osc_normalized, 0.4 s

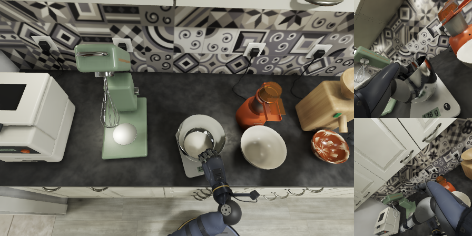R 332 -43 598, 29 93 -23, 93 -33 -15, 96, tips 15 -12 123, 21 106 124, 4 106 125, -13 107 122, -28 104 102. L 472 104 117, 58 12 -81, -79 -17 -59, 17, tips 15 -29 124, 21 -62 125, 4 -61 125, -12 -59 122, -27 -66 109. Camera 258 268 895, 45 -4 -89, 0 -100 4

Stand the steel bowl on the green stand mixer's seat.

[0.000, 0.000, 0.000, 0.000, 0.000, 0.000, -1.00, 0.000, 0.000, 0.000, 0.000, 0.000, 0.000, 0.000, 0.000, 0.000, 0.000, 0.000, 0.000, 0.000, 0.000, 0.000, 0.001, 0.000, 0.004, 0.000, 0.000, 0.000, 0.87, 0.003, -0.013, 0.001, 0.000, 0.030, 0.001, 0.000, 0.034, 0.001, 0.000, 0.036, 0.001, 0.000, 0.000, 0.000]
